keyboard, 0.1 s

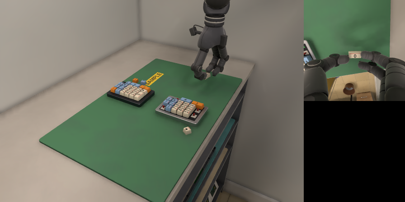R 189 408 774, 0 100 0, 73 0 69, 25, tips 0 -24 158, 15 25 161, -15 21 158. Base. Camera 458, -1 55 83, 100 1 0

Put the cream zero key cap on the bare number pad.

> s1 x15
